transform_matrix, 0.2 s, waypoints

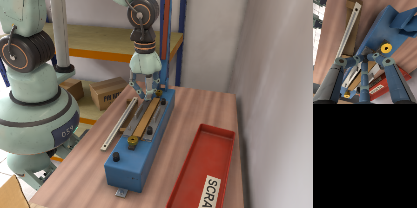R 346 56 107, 0 1 -100, 100 7 0, 9, tips 0 -11 146, 12 7 147, -10 5 145. Base. Camera 570 -490 453, -28 79 -54, 94 33 1
matrix: -0.067 0.998 0.004 0.346 0.998 0.067 0.009 0.056 0.009 0.005 -1.000 0.107; gripper: 0.009; thumb: 0.000 -0.011 0.146; index: 0.012 0.007 0.147; middle: -0.010 0.005 0.145
base: 0.000 0.000 0.000

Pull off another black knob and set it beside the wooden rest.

matrix: -0.067 0.998 0.005 0.346 0.998 0.067 0.008 0.056 0.008 0.006 -1.000 0.111; gripper: 0.018; thumb: 0.000 0.010 0.133; index: -0.017 -0.010 0.124; middle: 0.016 -0.008 0.126
